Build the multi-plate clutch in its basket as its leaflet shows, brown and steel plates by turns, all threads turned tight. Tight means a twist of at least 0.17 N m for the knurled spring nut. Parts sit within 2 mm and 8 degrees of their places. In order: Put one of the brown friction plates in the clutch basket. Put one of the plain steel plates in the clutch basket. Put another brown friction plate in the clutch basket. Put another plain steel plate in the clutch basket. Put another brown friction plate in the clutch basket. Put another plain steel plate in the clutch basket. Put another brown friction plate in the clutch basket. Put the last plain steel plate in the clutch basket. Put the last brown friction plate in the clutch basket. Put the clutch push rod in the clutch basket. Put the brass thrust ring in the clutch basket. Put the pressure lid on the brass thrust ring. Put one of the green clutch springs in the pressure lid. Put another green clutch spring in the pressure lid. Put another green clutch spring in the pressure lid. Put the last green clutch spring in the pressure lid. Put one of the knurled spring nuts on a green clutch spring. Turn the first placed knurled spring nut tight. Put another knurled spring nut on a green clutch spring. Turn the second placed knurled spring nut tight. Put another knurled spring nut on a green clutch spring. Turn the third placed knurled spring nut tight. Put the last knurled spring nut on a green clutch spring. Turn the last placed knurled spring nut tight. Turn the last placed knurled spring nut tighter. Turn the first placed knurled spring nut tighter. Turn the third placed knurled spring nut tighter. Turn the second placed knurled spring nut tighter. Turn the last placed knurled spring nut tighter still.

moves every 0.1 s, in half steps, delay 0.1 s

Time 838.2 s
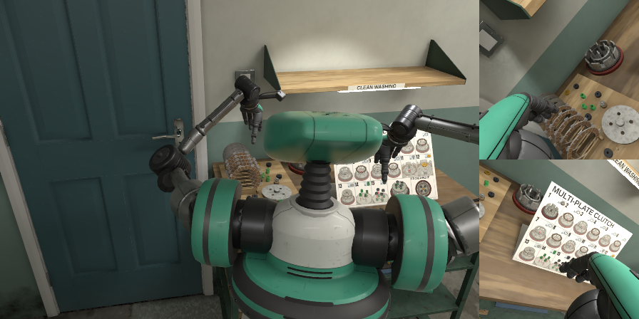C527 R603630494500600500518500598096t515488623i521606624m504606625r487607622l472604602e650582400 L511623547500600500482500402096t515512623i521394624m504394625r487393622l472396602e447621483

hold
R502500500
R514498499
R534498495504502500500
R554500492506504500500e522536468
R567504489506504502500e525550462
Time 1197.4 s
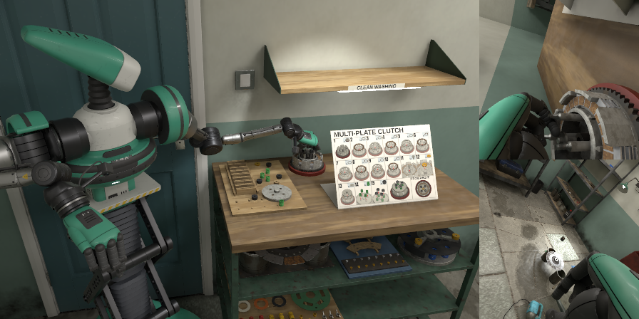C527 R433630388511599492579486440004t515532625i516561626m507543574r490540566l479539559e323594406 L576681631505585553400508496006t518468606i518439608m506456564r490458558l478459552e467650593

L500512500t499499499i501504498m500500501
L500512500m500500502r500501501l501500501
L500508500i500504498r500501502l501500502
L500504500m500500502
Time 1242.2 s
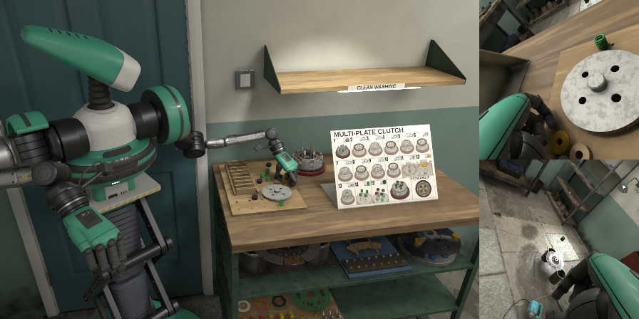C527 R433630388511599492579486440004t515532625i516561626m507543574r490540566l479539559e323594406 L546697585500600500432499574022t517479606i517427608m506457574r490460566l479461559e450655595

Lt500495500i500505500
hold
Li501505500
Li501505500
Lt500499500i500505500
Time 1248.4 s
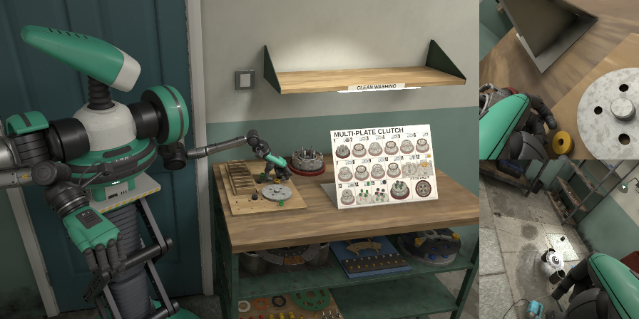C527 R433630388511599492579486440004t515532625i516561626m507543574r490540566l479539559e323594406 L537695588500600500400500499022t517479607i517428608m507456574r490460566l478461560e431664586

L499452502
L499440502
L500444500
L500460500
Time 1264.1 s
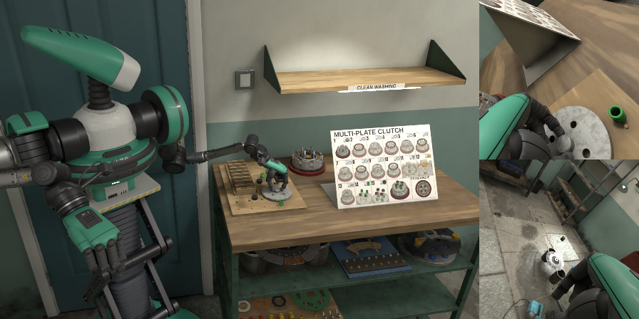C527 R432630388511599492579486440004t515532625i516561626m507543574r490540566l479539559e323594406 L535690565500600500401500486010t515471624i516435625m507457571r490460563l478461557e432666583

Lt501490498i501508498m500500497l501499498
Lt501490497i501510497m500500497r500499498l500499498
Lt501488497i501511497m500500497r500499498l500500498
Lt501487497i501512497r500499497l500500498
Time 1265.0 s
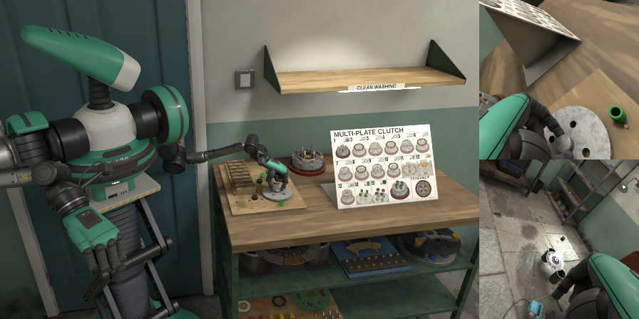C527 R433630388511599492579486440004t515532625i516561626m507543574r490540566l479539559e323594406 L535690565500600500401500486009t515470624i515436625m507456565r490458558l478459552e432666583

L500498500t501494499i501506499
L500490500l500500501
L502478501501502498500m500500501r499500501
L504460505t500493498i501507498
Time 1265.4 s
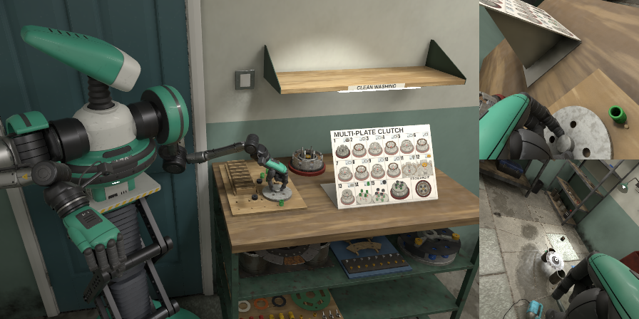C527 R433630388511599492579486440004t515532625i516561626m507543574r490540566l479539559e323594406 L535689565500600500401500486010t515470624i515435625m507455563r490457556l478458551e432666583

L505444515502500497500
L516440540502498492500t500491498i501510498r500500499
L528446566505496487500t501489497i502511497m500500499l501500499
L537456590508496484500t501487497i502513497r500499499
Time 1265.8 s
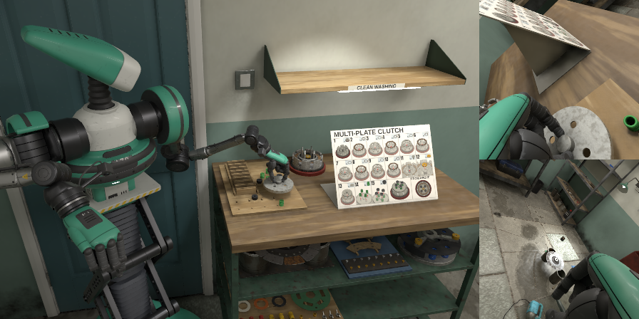C527 R433630388511599492579486440004t515532625i516561626m507543574r490540566l479539559e323594406 L537680569503600501401503486010t515470624i515435625m507455564r489458557l478458552e435664585

L544462601510496480500t501486496i502514496
L546466607508494479500t501484495i502515495
L545468608508494479500i502516495e511484521
L545466608509494477500t501484495
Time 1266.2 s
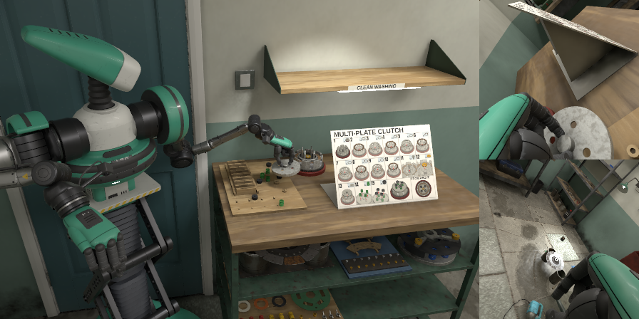C527 R433630388511599492579486440004t515532625i516561626m507543574r490540566l479539559e323594406 L545672586514599506402515484009t515470624i515436626m507455563r490457556l478458551e437662588

L546466607510494480500
L549470604508496484500
L555474598
L568484585496506511500
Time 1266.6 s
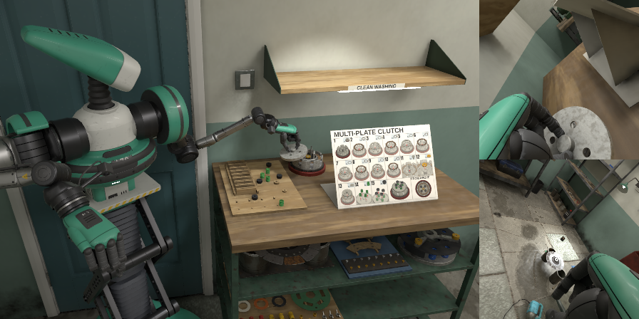C527 R433630388511599492579486440004t515532625i516561626m507543574r490540566l479539559e323594406 L556665612528595513406530481009t515469624i515436625m507455563r490457556l478458551e442658593

L578492568489512531500
L579502547487514541500
L568510531488512539500
L541514517492508525500
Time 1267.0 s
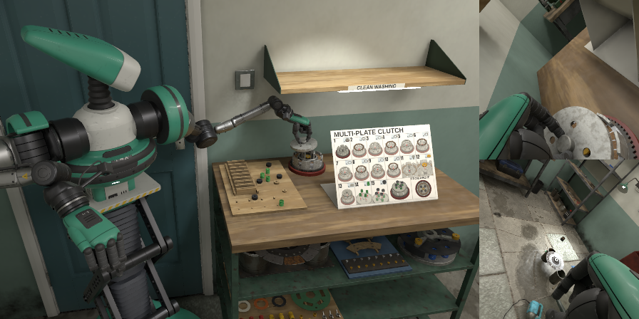C527 R433630388511599492579486440004t515532625i516561626m507543574r490540566l479539559e323594406 L569663626516599506402517486009t515469624i515436625m507455563r490457556l478458551e464643600

L516512508496504511500
L502510501500502504500
L500502500
hold
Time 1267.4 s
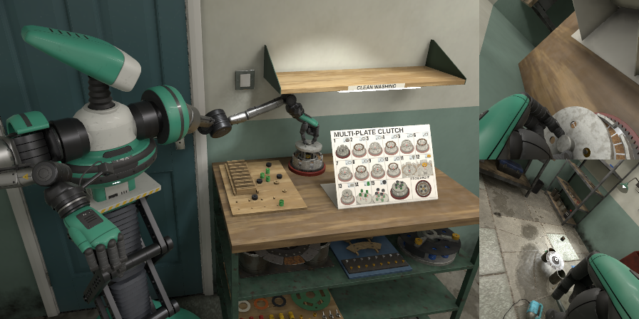C527 R433630388511599492579486440004t515532625i516561626m507543574r490540566l479539559e323594406 L576666629500600500400500490009t515469624i515436625m507455563r490457556l478458551e475634600

L500498500
hold
L499496497499500497500
L499496497501502494500
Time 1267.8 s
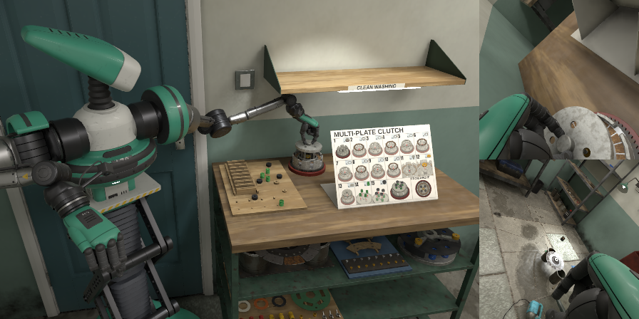C527 R433630388511599492579486440004t515532625i516561626m507543574r490540566l479539559e323594406 L576667629500600500400500491009t515469624i515436625m507455563r490457556l478458551e475634600

L499496497
hold
hold
hold
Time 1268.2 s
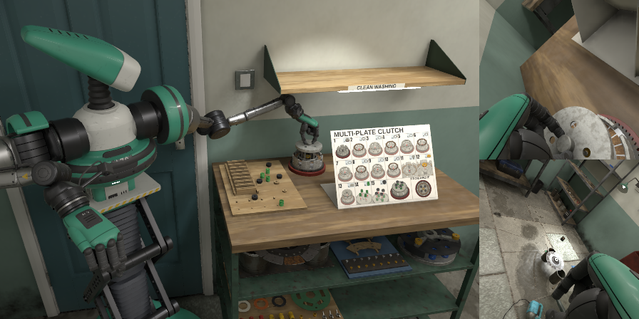C527 R433630388511599492579486440004t515532625i516561626m507543574r490540566l479539559e323594406 L576666628502600501400502492009t515469624i515436625m507455563r490457556l478458551e474635600

L498500499
L498502499
L498506499
L498512499
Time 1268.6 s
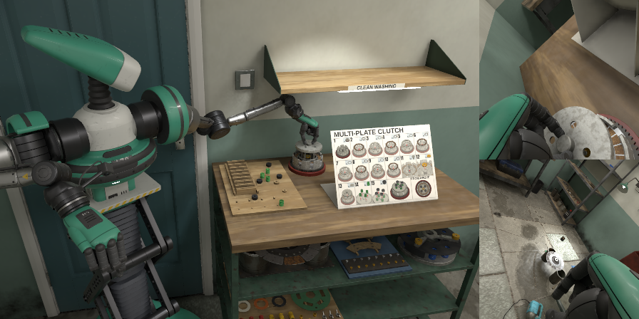C527 R433630388511599492579486440004t515532625i516561626m507543574r490540566l479539559e323594406 L576667628502600501400502492009t515469624i515436625m507455563r490457556l478458551e473635600

L498518499
L500524500
L500526500
L500528500
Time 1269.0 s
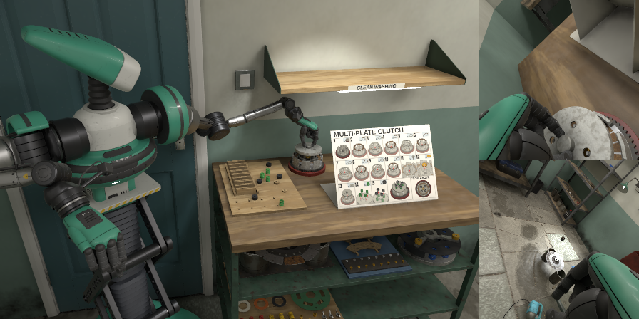C527 R433630388511599492579486440004t515532625i516561626m507543574r490540566l479539559e323594406 L576671628502600501400502492009t515469624i515436625m507455563r490457556l478458551e473637599

L498528499
L498528499
L500522500
L500516500
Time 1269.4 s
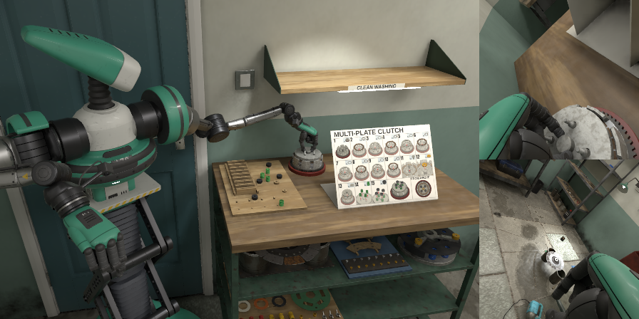C527 R433630388511599492579486440004t515532625i516561626m507543574r490540566l479539559e323594406 L576677628502600501400502492009t515469624i515436625m507455563r490457556l478458551e473639598

L500508500
hold
hold
Lt500492498i501509498
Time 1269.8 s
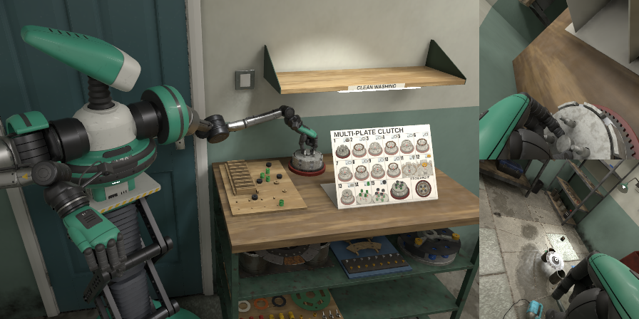C527 R433630388511599492579486440004t515532625i516561626m507543574r490540566l479539559e323594406 L576679628502600501400502492009t515469624i515436625m507455563r490457556l478458551e473639598

Lt500501500i500501500
Li500499500
Lt500501500i500499500
Lt500501500i500498500
Lt500502500i500497500
Lt500504500i500497500
Lm500501502r500501502l500501501
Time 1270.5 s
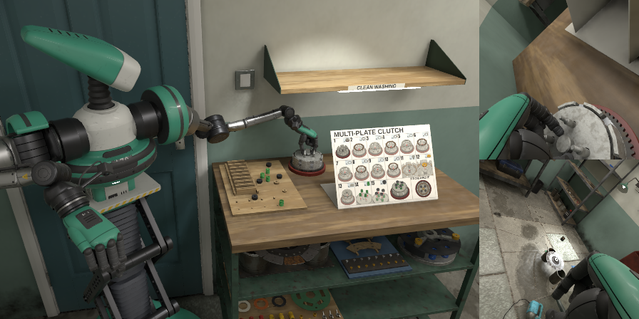C527 R433630388511599492579486440004t515532625i516561626m507543574r490540566l479539559e323594406 L576679628502600501400502492014t514473625i515432626m507455563r490457556l478458551e473639598

Lm500501503
Ll500500501
Lr500500501l501500501
Lm500500501r500500501l501500502
hold
Lm500500502r500500502
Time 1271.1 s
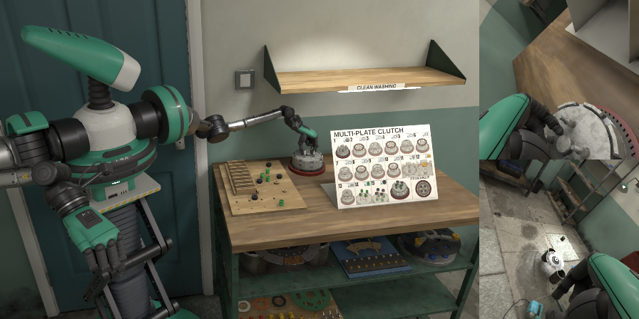C527 R433630388511599492579486440004t515532625i516561626m507543574r490540566l479539559e323594406 L576679628502600501400502492017t514475625i515431626m507456566r490458559l479459553e473639598

Lm500501503l500500502
L500494500t500499500i500501500m500500502r500500502
L500484500m500500502r500501501
L500468500m500500502r500500502l501501502
L498450499m500501503r500500502l501501503
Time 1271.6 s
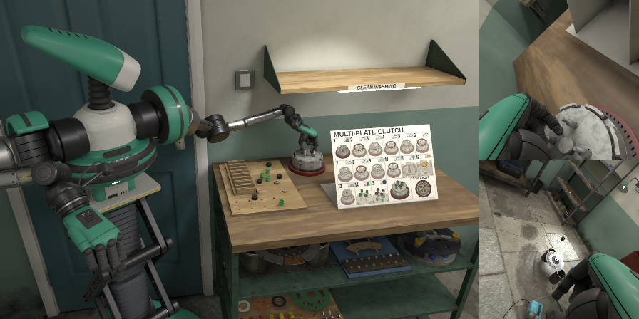C527 R433630388511599492579486440004t515532625i516561626m507543574r490540566l479539559e323594406 L576678628502600501400502491016t514475625i515431626m507456569r490458561l478459555e473639598

L489440496499498495500m499501503r500500502l501501503e482496515
L473442491500498484500m499500502r500500502l500500502
L445458483502498473500m500499502r500501501l500500501
L418474474503496460500r500501501
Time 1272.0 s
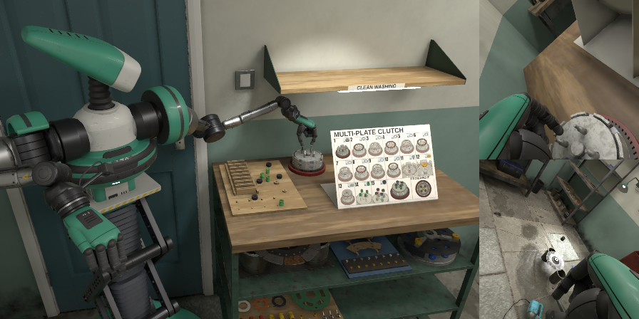C527 R433630388511599492579486440004t515532625i516561626m507543574r490540566l479539559e323595406 L573666627510599501401510491015t514475625i515431626m506457572r490458564l479461559e468639600

L400496465502496466500m500499502r500501501
L398516460499496483500
L405536459497498505500r500501501
L413552459496498523500
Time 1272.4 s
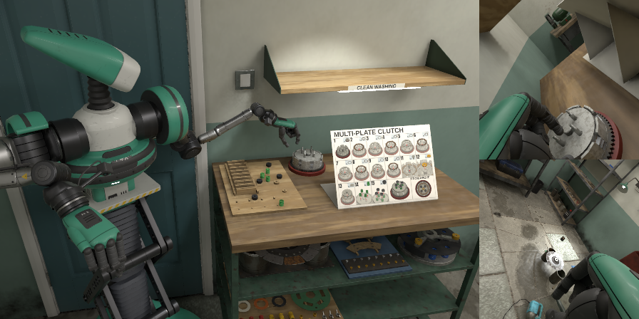C527 R432630388511599492579486440004t515532625i516561626m507543574r490540566l479539559e323595406 L553666620528596503405528488016t514475625i515431626m506456574r490459565l479461559e444656596

L419556461495498532500
L419556463494498534500
L430548469494498529500
L449536476497500521500
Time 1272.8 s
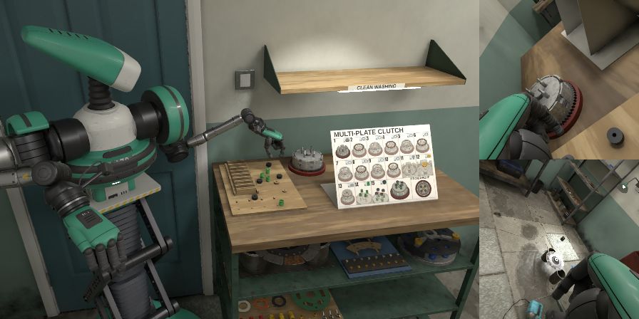C527 R433630388511599492579486440004t515532625i516561626m507543574r490540566l479539559e323595406 L535677612508600501401508485016t514475625i515431626m506456574r490460566l479461559e431658593

L472520485497500512500
L490508494499500506500
hold
hold
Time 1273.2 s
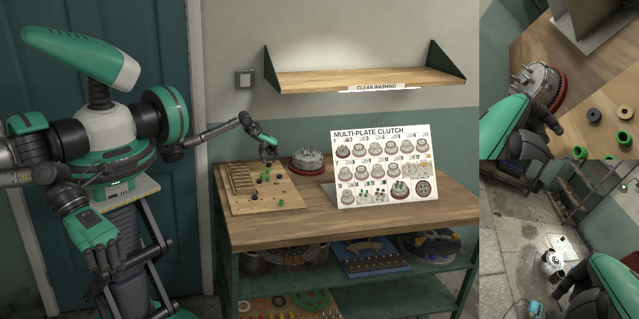C527 R433630388511599492579486440004t515532625i516561626m507543574r490540566l479539559e323595406 L530681609500600500401500485016t514475625i515431626m506456574r490460566l479461559e427658592

hold
L498514499
L497526498
L495536497
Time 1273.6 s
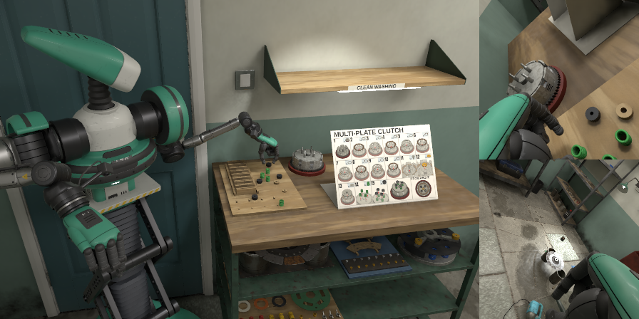C527 R433630388511599492579486440004t515532625i516561626m507543574r490540566l479539559e323595406 L530683609500600499401500485016t514475625i515431626m506456574r490460566l479461559e427658592

L497538498502502501500
L498532499
L500520500500500500500
L500508500
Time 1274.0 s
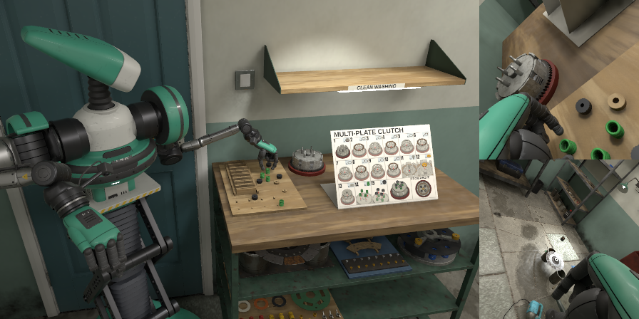C527 R433630388511599492579486440004t515532625i516561626m507543574r490540566l479539559e323595406 L529689609499600500401500486016t514475625i515431626m506456574r490460566l479461559e425660590

L500502500
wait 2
Lt500494500i500507500
hold
Lt501495500i501508500
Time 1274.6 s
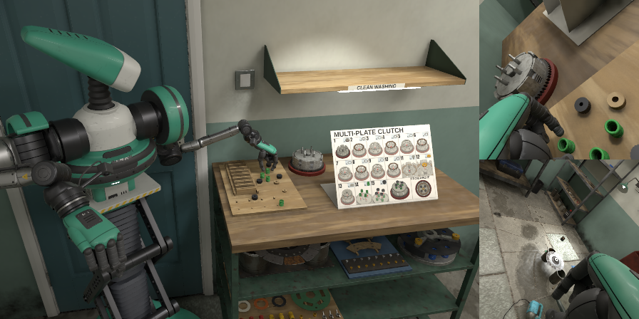C527 R433630388511599492579486440004t515532625i516561626m507543574r490540566l479539559e323595406 L529690609500600500401500486014t515473625i515433626m506456574r490460566l479461559e425660589

Lt500495500i501508500
Lt500495500i501508500
Lt500496499i500505498
Lt501492497i501509496m500500498r500499498l500500499
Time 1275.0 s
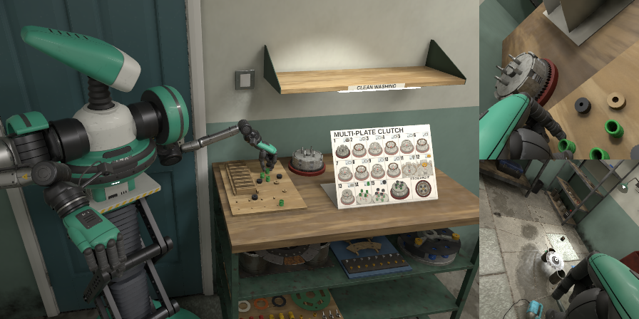C527 R433630388511599492579486440004t515532625i516561626m507543574r490540566l479539559e323595406 L529690609500600500401500486006t515469625i516440627m506456574r490460566l479461559e425660589

Lt501487495i502512494m500500497r500500497l501500497
Lm500500497r500500497
Lt501486496i502512496m500500497r500500497l501499497
Lm500500497r500500497
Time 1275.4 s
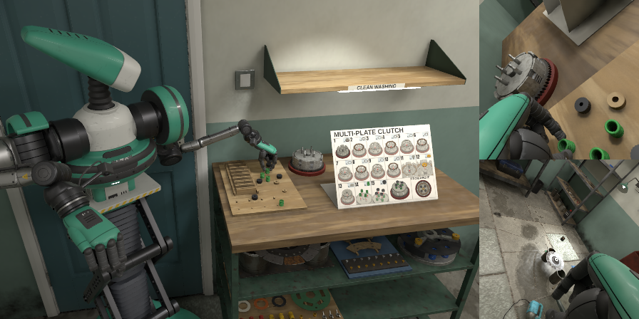C527 R433630388511599492579486440004t515532625i516561626m507543574r490540566l479539559e323595406 L529690609500600500401500486004t515468624i516441625m506456571r490460563l479460556e425660589

Li502513496m500500497r500500497l500500498
Lt501488497m500500497r500500497l500500498
L500496500
L500486500m500500497r500499497l500499498
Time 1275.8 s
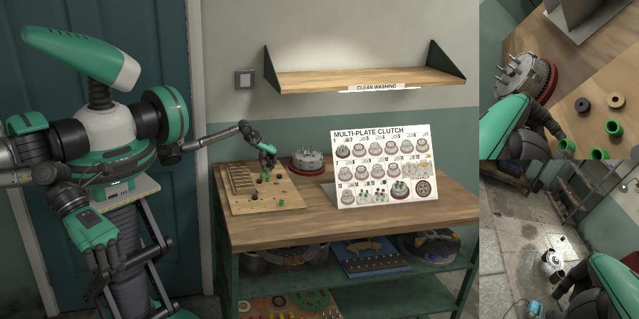C527 R433630388511599492579486440004t515532625i516561626m507543574r490540566l479539559e323595406 L529690609500600500401500486004t515468624i516441626m506456568r490460559l479460554e425660589

L502470501
L502454504499500497500t501487496m500500497l500499498
L514442511500496493500m500500497r499499499
L533436522499492486500
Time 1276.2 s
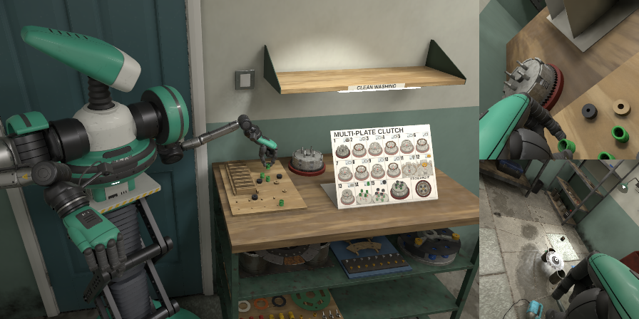C527 R433630388511599492579486440004t515532625i516561626m507543574r490540566l479539559e323595406 L530683610501600500401501485004t515468624i516441626m507456564r490459557l478459551e426659591

L556436536500488477500
L571442549500486469500m500499499r500498499
L579450555500484469500
L584454555498482476500
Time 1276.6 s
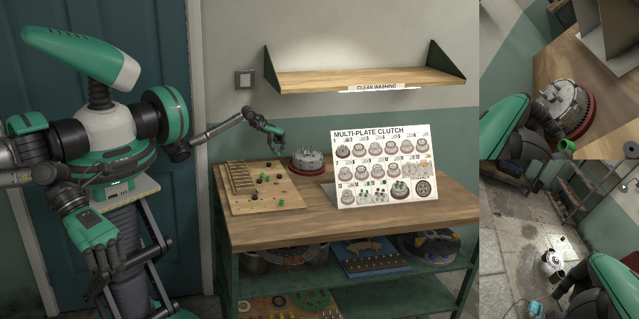C527 R433630388511599492579486440004t515532625i516561626m507543574r490540566l479539559e323595406 L542670618518598500404518477005t515468624i516441626m507455562r490457556l478458551e433658593

L590464552500482493500
L597480551499484518500
L594496545497486533500
L579508536497488536500
